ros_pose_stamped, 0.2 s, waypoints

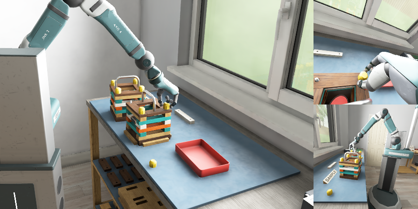R 216 -533 176, 28 7 -96, -16 -98 -12, 15, tips 15 25 124, 15 66 126, 6 44 73. Base. Camera -1079 -396 714, 92 -7 -38, -6 -100 3
pose: {position: {x: 0.2164, y: -0.5330, z: 0.1759}, orientation: {x: -0.985, y: 0.088, z: -0.138, w: 0.047}}
gripper: {position: 0.0150}
thumb: {thumb_x: 0.0149, thumb_y: 0.0247, thumb_z: 0.1242}
index: {index_x: 0.0152, index_y: 0.0659, index_z: 0.1256}
middle: {middle_x: 0.0060, middle_y: 0.0436, middle_z: 0.0734}
base: {forward: 0.0000, left: 0.0000, turn_left: 0.000}

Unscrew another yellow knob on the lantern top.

pose: {position: {x: 0.2180, y: -0.5342, z: 0.1761}, orientation: {x: -0.996, y: -0.033, z: -0.053, w: 0.058}}
gripper: {position: 0.0000}
thumb: {thumb_x: 0.0169, thumb_y: 0.0482, thumb_z: 0.1167}
index: {index_x: 0.0182, index_y: 0.0455, index_z: 0.1175}
middle: {middle_x: 0.0060, middle_y: 0.0436, middle_z: 0.0714}
base: {forward: 0.0001, left: 0.0000, turn_left: 0.000}
